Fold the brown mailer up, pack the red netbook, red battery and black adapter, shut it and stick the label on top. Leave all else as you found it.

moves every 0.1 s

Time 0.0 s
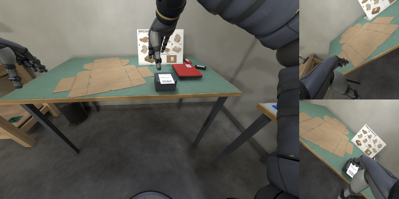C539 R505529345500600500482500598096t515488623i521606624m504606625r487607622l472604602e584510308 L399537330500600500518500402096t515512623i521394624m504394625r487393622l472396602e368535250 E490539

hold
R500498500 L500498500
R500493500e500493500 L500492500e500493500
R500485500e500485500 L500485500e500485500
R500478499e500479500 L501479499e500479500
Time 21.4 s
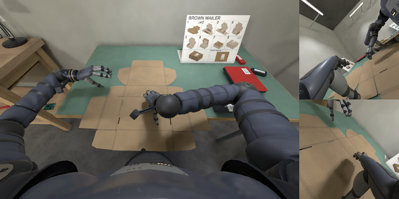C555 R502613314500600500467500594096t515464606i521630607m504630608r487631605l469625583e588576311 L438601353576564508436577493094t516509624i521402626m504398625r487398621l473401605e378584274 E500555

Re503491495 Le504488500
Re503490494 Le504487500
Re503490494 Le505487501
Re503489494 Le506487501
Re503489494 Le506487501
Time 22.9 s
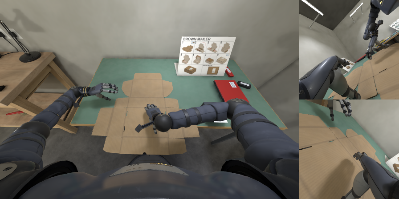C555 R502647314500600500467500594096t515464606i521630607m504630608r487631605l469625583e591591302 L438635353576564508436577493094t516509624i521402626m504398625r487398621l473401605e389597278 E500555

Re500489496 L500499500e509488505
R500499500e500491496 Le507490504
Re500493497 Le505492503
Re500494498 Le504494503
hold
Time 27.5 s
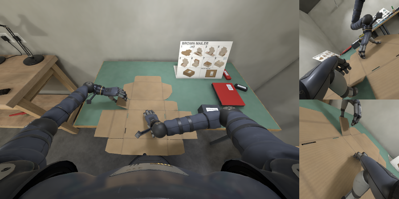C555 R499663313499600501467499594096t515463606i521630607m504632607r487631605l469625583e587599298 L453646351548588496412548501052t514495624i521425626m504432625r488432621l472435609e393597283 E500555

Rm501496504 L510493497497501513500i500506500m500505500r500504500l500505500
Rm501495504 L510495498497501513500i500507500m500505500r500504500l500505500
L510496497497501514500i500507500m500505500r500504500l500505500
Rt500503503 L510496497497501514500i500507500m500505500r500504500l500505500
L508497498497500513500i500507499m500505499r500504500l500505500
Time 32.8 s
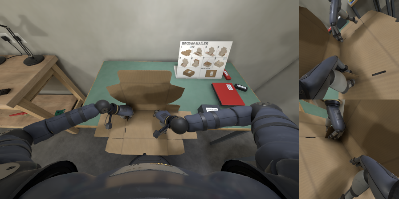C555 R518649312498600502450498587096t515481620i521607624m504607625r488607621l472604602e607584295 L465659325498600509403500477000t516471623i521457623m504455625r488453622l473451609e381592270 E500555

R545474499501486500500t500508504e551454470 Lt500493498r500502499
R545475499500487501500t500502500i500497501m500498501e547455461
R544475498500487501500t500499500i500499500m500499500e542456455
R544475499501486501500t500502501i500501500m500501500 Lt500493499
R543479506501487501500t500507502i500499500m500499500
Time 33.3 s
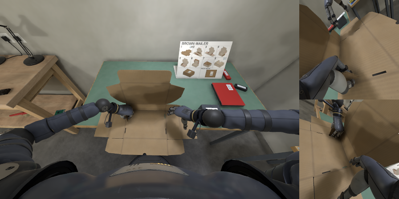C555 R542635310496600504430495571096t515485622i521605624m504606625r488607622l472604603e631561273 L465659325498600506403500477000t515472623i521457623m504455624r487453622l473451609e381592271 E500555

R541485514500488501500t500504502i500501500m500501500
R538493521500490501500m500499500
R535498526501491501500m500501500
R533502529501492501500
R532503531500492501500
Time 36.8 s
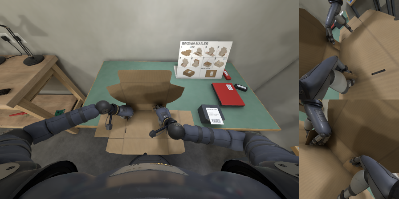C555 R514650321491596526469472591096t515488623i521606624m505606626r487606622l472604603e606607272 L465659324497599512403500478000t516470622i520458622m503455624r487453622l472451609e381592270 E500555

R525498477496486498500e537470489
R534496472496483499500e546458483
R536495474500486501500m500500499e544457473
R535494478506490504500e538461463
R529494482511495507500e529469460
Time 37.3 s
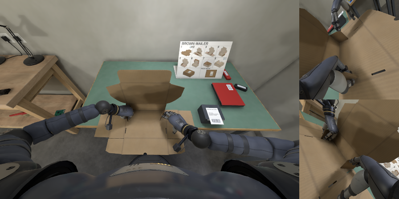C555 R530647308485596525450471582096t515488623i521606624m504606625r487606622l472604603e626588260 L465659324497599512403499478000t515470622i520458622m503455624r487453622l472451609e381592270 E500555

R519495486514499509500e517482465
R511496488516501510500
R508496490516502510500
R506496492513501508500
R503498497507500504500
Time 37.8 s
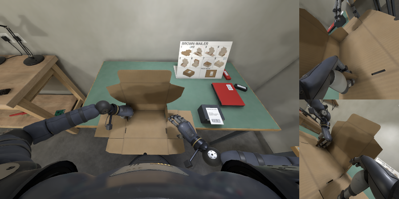C555 R537643302470581550458442569096t515488623i521606624m504606625r487606622l472604603e632583246 L465659325497599512403499478000t515470622i520458622m503455624r487453622l472451609e381592270 E500555

hold
hold
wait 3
R499501503
hold
hold
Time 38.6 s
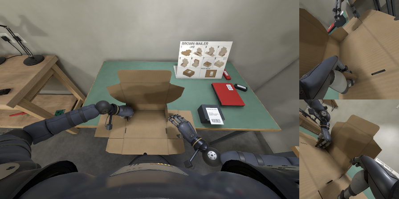C555 R537643302470581550458441569096t515488623i521606624m504606625r487606622l472604603e632583246 L465659325497599512403499478000t515470622i520458622m503455624r487453622l472451609e381592270 E500555

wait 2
L498511501 B499500500
L498511503 B497500500
L498511505 B495500500
L498511507 B493500500
L498511509 B492500500
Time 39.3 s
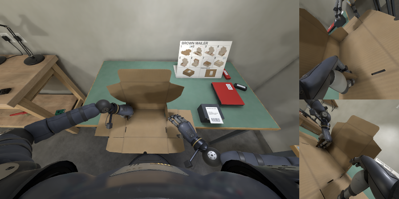C555 R536643302470581550458441569096t515488623i521606624m504606625r487606622l472604603e632583245 L465659326497599512403499478000t515470622i520458622m503455624r487453622l472451609e381592271 E500555

L498511510 B491500500
L498511511 B489500500
L498511513 B487500500
L498511514 B487500500
L498511515 B486500500
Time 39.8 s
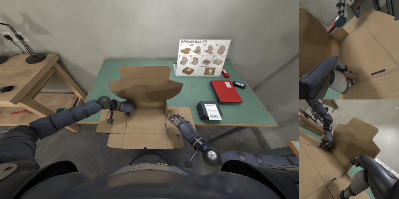C555 R536643302470581550458441569096t515488623i521606624m504606625r487606622l472604603e632583245 L465659332497599512403499478000t515470622i520458622m503455624r487453622l472451609e383593274 E500555

L498511516 B485500500
L498512517 B484500500
L498512517 B484500500
L498511517 B483500500
L498511517 B483500500
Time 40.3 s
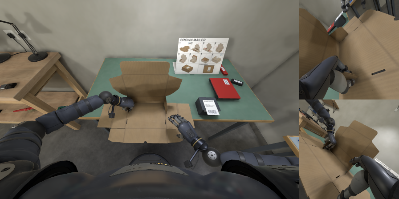C555 R536643303470581550458441569096t515488623i521606624m504606625r487606622l472604603e632583246 L465659341497599512403499478000t515470622i520458622m503455624r487453622l472451609e387594279 E500555

L498511517 B484500500
L498511517 B484500500
L498512517 B484500500
L498512516 B484500500
L498511515 B485500500
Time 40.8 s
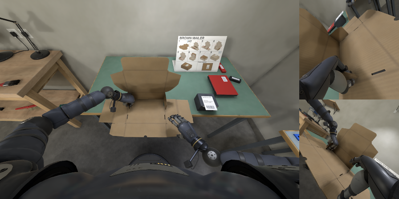C555 R536643303470581550458441569096t515488623i521606624m504606625r487606622l472604603e632583246 L465659350497599512403499478000t515470622i520458622m503455624r487453622l472451609e391594284 E500555

L498511514 B486500500
L498511513 B488500500
L498511512 B489500500
L498511510 B490500500
L498511509 B491500500
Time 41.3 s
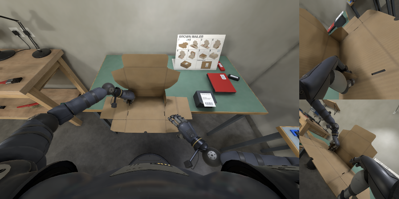C555 R536643303470581550458441569096t515488623i521606624m504606625r487606622l472604603e632583246 L465659356497599512403499478000t515470622i520458622m503455624r487453622l472451609e395594287 E500555

L498511507 B493500500
L498511506 B495500500
L498511504 B496500500
hold
hold
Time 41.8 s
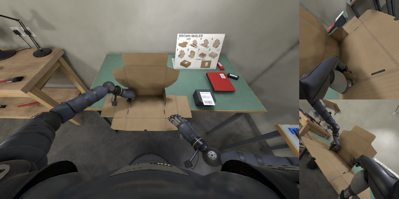C555 R536643303470581550458441569096t515488623i521606624m504606625r487606622l472604603e632583246 L465659359497599512403499478000t515470622i520458622m503455624r487453622l472451609e396595289 E500555

hold
R481501505503500502500t500508502i500498501m500498501r500497500l500498501 L498506502
R463502507507500504500t500510501i500490501m500489500r500489500l501491504 L497510502
R455502508509500506500i500489501m500487500r500489500l501493504 L496515501500499499500
R456503508509500506500t500505500i500494500m500495500r500496500l500497502 L496518500
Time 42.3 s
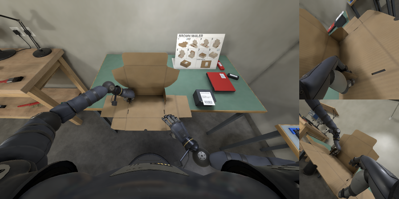C555 R524643305465575557461433564084t515497624i521596626m504597625r488597622l472597606e624596247 L464659359497599512403500477000t516470622i521458623m503455624r487453622l472451609e396595289 E500555

R459507505509500505500t500501500m500499500r500497500l500498501e470537505 L496519500
R465513501509500505500t500507501i500497501m500498501
R475525491509500506500t500501500i500498500m500497500
R483534485509500507500t500506500i500497500m500499500
R486532502508501506500t500511500i500494500m500498499
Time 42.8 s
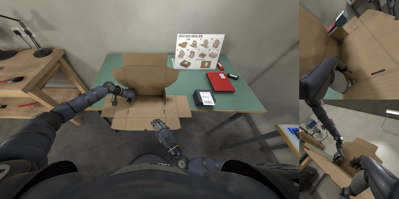C555 R509651303459561568468421552077t515502625i521593626m504594625r488594622l473593608e609613246 L464659360497599513403500477000t515469622i521458623m503455624r487453622l472451609e397595289 E500555

R485520526506503504500t500498500i500501500m499500500
R484495531502504501500i500502500
R482473523497505498500
R478465520494507497500e487509500
R473466523494509497500t500502500m501500500e474516502
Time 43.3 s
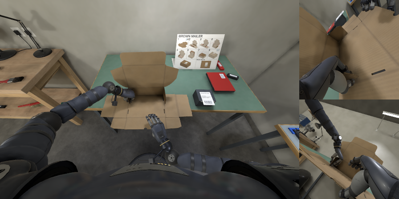C555 R499648312464557573475418551083t515496624i521593626m503594625r488594622l473592608e599620249 L464659360497599513403500477000t516470622i520459622m503456624r487453622l472451609e396595290 E500555

R470471528494511497500e462520504
R468476532493512497500t501508501e452520508
R468482537493512497500t501508501e447518514
R471487541493512498500t501509501e447513519
R482494546493509498500t502510501
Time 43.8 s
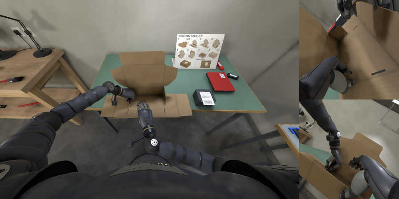C555 R486637325480567572482425564083t513495623i521593626m504594625r488594622l473593608e575629254 L464659360497599513403500477000t515470623i520459622m503456624r488454622l473452608e396595290 E500555

R495503547492505498500t503511501
R510514545492501499500
R521518538493499499500t504510502
R529506515495495498500t502509501e533490509
R533492489496492498500t498506501e548487498
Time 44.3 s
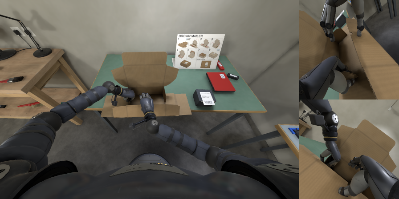C555 R491640343485577562482436575074t519504625i521593626m504594625r488594622l473593608e577626262 L465659360497599513403500477000t515469622i521458623m503455624r487453622l473452609e397595289 E500555

R535488474498491499500t497503500e554484489
R535491470498491499500t496501500e554481484
R535496469498492499500t496499500e553477480
R535499468498492499500t497498500
R535502468497492499500t498497500
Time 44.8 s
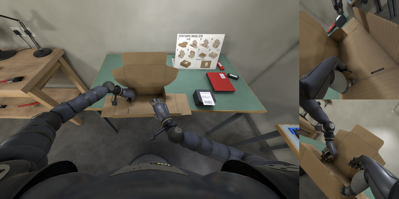C555 R509635326476579556469439573074t515505625i521593626m504594625r488594622l473593608e604615254 L464659360497599513403500477000t515469622i521458623m503455624r487453622l473452609e397595289 E500555

R535504468497493499500t500496500
R537507471497495498500t501496499 L497519498
R539510475496497498500e538459479
R540511478495499498500e534457483
R541512479495500498500e530455484
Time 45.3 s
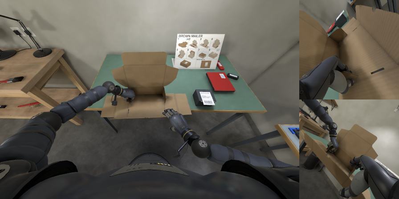C555 R527638311474582550462443573078t515501624i521593626m504594625r488594622l473593608e625595242 L464659360497599513403500477000t515469622i521458623m503455624r487453622l473452609e396595290 E500555

R542512479495500497500
R540515480495501497500
R530525486495504498500
R518534493495507498500
R507525498
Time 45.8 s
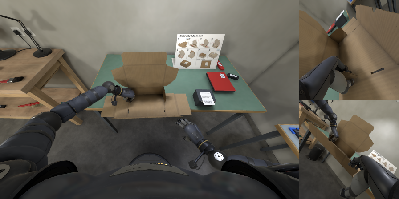C555 R547649299480588544464452580078t515500624i521593626m504594625r488594622l473593608e633580236 L464659360497599513403500477000t515469622i521458623m503455624r487453622l473452609e396595289 E500555

hold
R499502503499501499500
R499501503
hold
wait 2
R499501504
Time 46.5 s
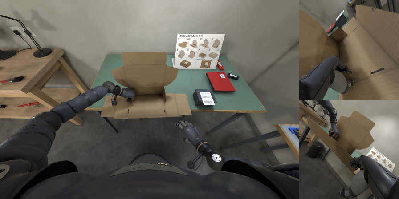C555 R548651299482588543465453581078t515500624i521593626m504594625r488594622l473593608e632582235 L464659360497599513403500477000t515469622i521458623m503455624r487453622l473452609e396595289 E500555

hold
hold
hold
R499508523501502501500t500510500i500493500m500492500r500492500l500491502
R498514542503505502500t500513500i500489500m500488500r500489500l500488502
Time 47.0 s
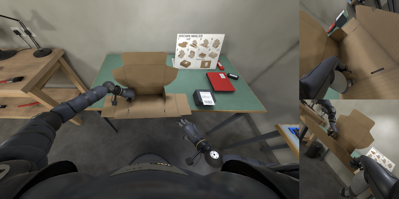C555 R548653305482587545467452581069t515505624i521589626m504589625r488590622l473587610e631584236 L464659361497599513403500477000t515469622i521458623m503455624r487453622l473452609e396595290 E500555

R495509547501508501500t500512500i500489500m500488500r500489500l500495501e484530513
R491498541498510499500t500505500i500496500m500495500r500495500e485526517
R487488536496512498500t500499500r500496500l500499499e484524520
R483483531494514498500t500506500i500496500m500498500e480527522
R477485524493514499500t501516498i500491499m500496499e473532522
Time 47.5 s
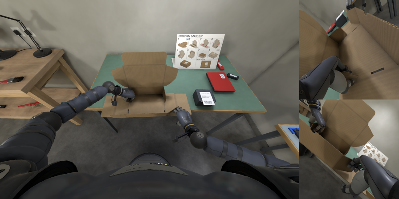C555 R543651322491589544483455588053t515513624i521581626m504580625r488580622l473582609e622599245 L464659360497599513403500477000t515469622i521458623m503455624r487453622l473452609e396595289 E500555

R472490516492514499500t501526495i500486498m500493498e465537520
R469493510493512499500t499496500i501503500m500501500e461537518
R470495506494510499500t499487502i501509501m500503501e461532516
R473499503495506499500i501511501
R477501501496503500500i501507500
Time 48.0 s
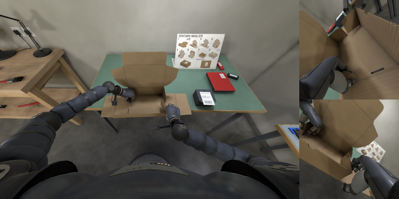C555 R529646326500594534500466594048t515516624i521579625m504579625r488580622l473581609e604616254 L464659360497599513403500477000t515469622i521458623m503455624r487453622l473452609e396595289 E500555

R479504499497500500500i501504500
R478507498498498500500
R478509498499497500500i501500500
R480509498500496499500
R487507499i500498500
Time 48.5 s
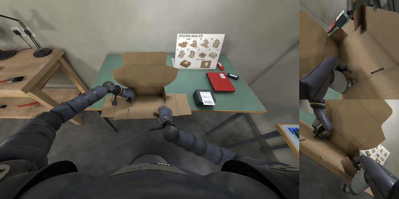C555 R518650323499595532496468595052t515514624i522583625m504579625r488580622l473581609e594621255 L464659360497599513403500477000t515469622i521458623m503455624r487453622l473452609e397595289 E500555

Ri500497500
Ri500497500
Ri500497500
Ri500497500
R499502503
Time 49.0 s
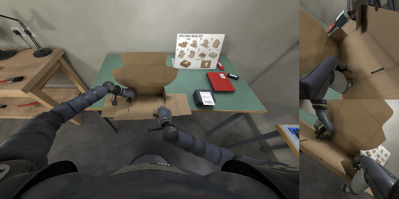C555 R517650323499595532496468595050t515514624i521580625m504579625r488580622l473581609e594622255 L464659360497599513403500477000t515469622i521458623m503455624r487453622l473452609e396595289 E500555

hold
Ri500498500
Rt500503500i500501500m500497500r500498500l500497500
Rt502518500m499494502r499492501l499488501
Rt501515501i500492500m499494502r498493502l499488501
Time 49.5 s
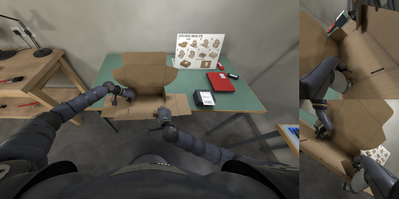C555 R517650323499595532496468595044t515519625i521580625m504577626r487577622l473577610e594622255 L464659360497599513403500477000t515469622i521458623m503455624r487453622l473452609e396595289 E500555

Rt501515501i500493501m499494502r499493501l499488500
Rt501512499m500492500r500492500l500489499
Rt502518497m500491500r501491499l501491499
Rt503524493m501491499r501491499
Rt502524492i500498500m501490498r501491499
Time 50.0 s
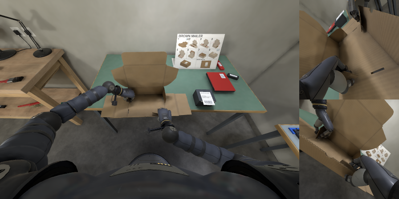C555 R517650323499595532496468595010t517545623i521574626m504565628r487563623l473560609e594622255 L464659360497599513403500477000t515469622i521458623m503455624r487453622l473452609e396595289 E500555

R499501503m501490497
Rt500509496m500491497r501492498l500499500
Rt498502498r501491497
hold
hold
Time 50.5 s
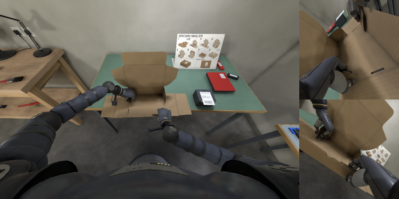C555 R517650323499595532496468595010t516542623i521573626m504561627r487558622l472559609e594621255 L464659360497599513403500477000t515469622i521458623m503455624r487453622l473452609e396595289 E500555

Rt496496501
Rt496495501m500495498r501496498
R501500506499500500500t499499500m500499499r500499500
R504498511498500500500t502504499m500503501r500503501
R506497515497500500500t502504499i500502500m500505501r499505501l500502500
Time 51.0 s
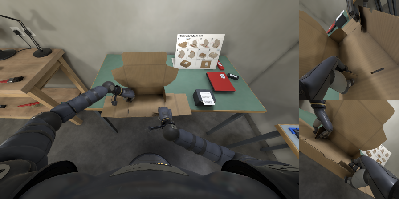C555 R518649325499595531496469595016t516536625i521573626m504562627r488557622l472559609e594621256 L464659360497599513403500477000t515469622i521458623m503455624r487453622l473452609e397595290 E500555

R507498516497500500500t501502499i500504500m500504501r500505500l500504500e505494512
R509499513497500500500t499500499i500505500m500504500r500505500l500505500
R512499507t498489499i500508499m500509498r500510500l499512500
R516501499t498478499i500513499m501517498r500515500l500515500
R520502490500500500500t498467497i500520498m500521498r500520500l498523500
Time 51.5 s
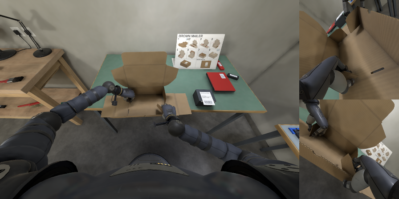C555 R525648327498596528496472596047t515520624i521586626m504578626r488573622l472575610e599618257 L464659360497599513403500477000t515469622i521458623m503455624r487453622l473452609e397595289 E500555

R522503486501500500500t499469498i500520499m500522499r500524500l499523498
R523503485502500500500t500475499i500522495m500523500r500523501l500522494
R526505485504497500500t500479496i500521490m500523497r500527497l501518491
R531508485506493500500t500481493i500524484m500521493r500528490l501523485e540465478
R536512486508489501500t499479489i500516489m500522487r500529483l499521483e544455478
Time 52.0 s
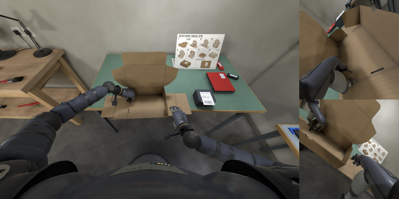C555 R538650319497594534491466594096t515483620i521619616m504610622r487610619l472606601e616607246 L464659360497599513403500477000t515469622i521458623m503455624r487453622l473452609e397595289 E500555

R539516488510487502500t499482488i500511492m500520486e540451477
R537520489511487503500t499488490i500504496r500511492
R532522489511487503500t501495494r500504497l499504496
R526524490511488503500t501498497l499504496
R521526492512490504500r500501499l499504495e503495494
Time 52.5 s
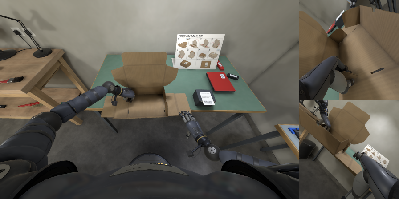C555 R557661312481583552472445579096t515464607i521629607m504630608r487630605l470622587e629588235 L464659360497599513403500477000t515469622i521458623m503455624r487453622l473452609e397595289 E500555

R518527494513492505500l499504495e499503503
R516526496514493506500
R513530497513495506500
R507542500511500505500
R502548508509503504500
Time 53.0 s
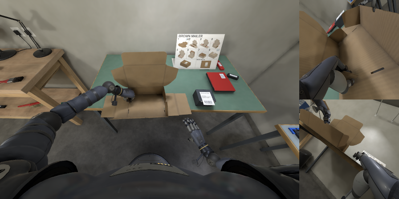C555 R564678309470567568473426561096t515464606i521629607m504630608r487631604l469625584e623597236 L464659360497599513403500477000t515469622i521458623m503455624r487453622l473452609e396595289 E500555

R499544521507503503500
R500532532505502502500
R500515539
R500503535
R500500521
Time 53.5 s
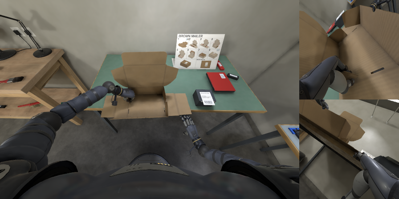C555 R564688324469561573477421556096t515464606i521629607m504630608r487631604l469625584e610612245 L464659360497599513403500477000t515469622i521458623m503455624r487453622l473452609e397595289 E500555

R500501507
hold
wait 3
R500502501
hold
hold
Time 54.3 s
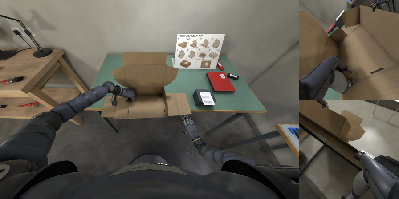C555 R564688325470561573477421557096t515464606i521629607m504630608r487631604l469625584e610612245 L464659360497599513403500477000t515469622i521458623m503455624r487453622l473452609e397595289 E500555

hold
R501482506t500505505i500494506m500493506r500493506l502494507
R502463510499499500500t500512510i500488510m500488510r500488510l502490511
R504455511499498500500i500488509m500489509r500488509l502494507
R502457510500497500500t500508506i500494504m500495504r500494504l501495505
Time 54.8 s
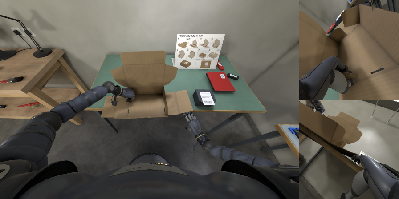C555 R565673328469562572475422557096t515475616i521618616m504618618r487619614l472616593e619603244 L464659360497599513403500477000t515469622i521458623m503456624r488454621l473452608e396595289 E500555

R498459509500498500500t500501501i500499500m500500499r500497502
R493462508499500500500t500504501i499496502m500498500
R489465506498502499500t500514505i499490504m500495501
R486468505498503499500t501523507i500486505m500491503
R485473504497504502500t501520506i500489504
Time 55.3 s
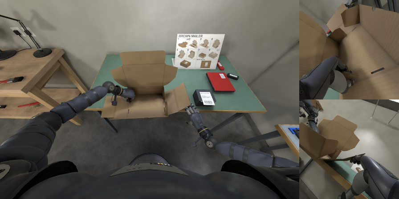C555 R561654330471564571476423559096t516493623i520604622m504611620r487618615l472614595e627592242 L464659360497599513403500477000t515469622i521458623m503456624r488454621l473452608e396595289 E500555

R484479504495506505500t500486494i501511496m500505499
R482484504493509507500t499481493i501517494
R481487503492512509500t499483494i501518493
R480489503492513509500i501510495
R481490502492512509500
